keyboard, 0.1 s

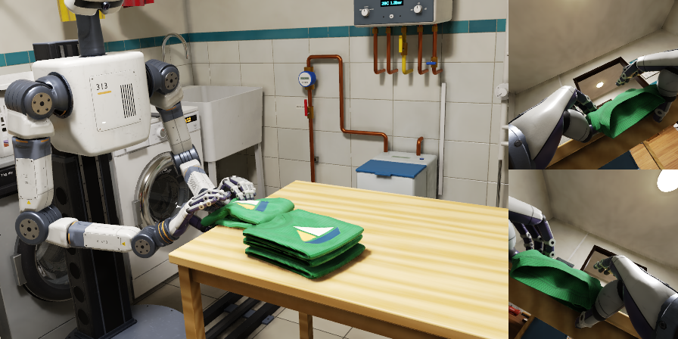R -112 498 1282, 96 17 -20, 17 -98 -3, 96, tips 15 -12 123, 21 106 124, 4 106 125, -13 107 121, -28 104 102. L -66 503 1389, 55 24 -80, -13 97 20, 12, tips 15 -32 124, 21 -59 125, 4 -60 125, -12 -54 122, -28 -56 109. Base. Camera 1314, -2 28 96, 100 7 0

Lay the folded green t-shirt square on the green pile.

R> a1 r2 L> x1
